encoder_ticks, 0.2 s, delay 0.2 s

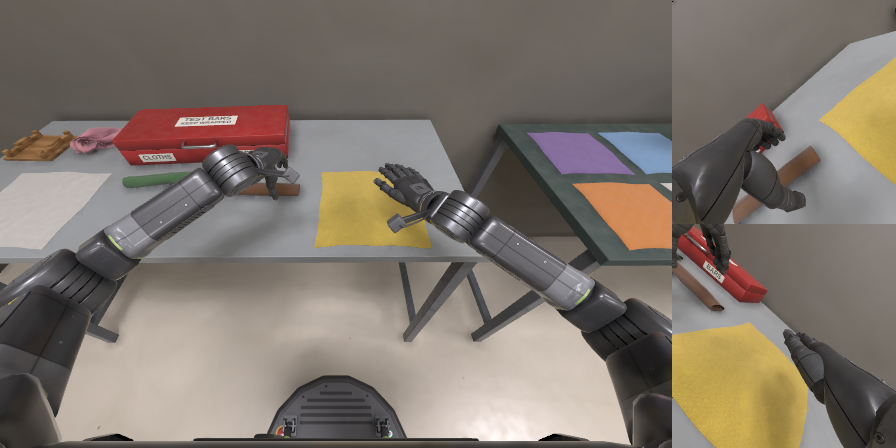R joints 41 44 -49 116 20 -59 46, 528 -151 932, 36 11 -93, 89 25 38, 30, tips 56 103 74, 27 143 97, 5 153 102, -18 145 98, -40 123 85. L joints 57 38 -56 102 25 -65 49, 597 148 961, 31 -4 -95, -94 13 -31, 82, tips 15 2 124, 21 -95 125, 4 -95 125, -13 -96 122, -28 -97 106. Torso joints 309. Base. Head 0 49. Camera 84 -3 1396, 64 0 -77, 0 -100 0
2510,2553,1494,3371,2275,1378,2566,30,56,103,74,27,143,97,5,153,102,-18,145,98,-40,123,85,2695,2476,1408,3207,2335,1303,2603,82,15,2,124,21,-95,125,4,-95,125,-13,-96,122,-28,-97,106,309,0,0,2048,2048,2601

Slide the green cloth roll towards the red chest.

2512,2549,1493,3371,2273,1374,2566,30,56,103,74,27,143,97,5,154,101,-18,145,98,-40,123,85,2694,2479,1410,3207,2337,1307,2603,83,15,2,124,21,-96,125,4,-96,125,-13,-96,122,-28,-97,106,309,2,-62,2048,2048,2601
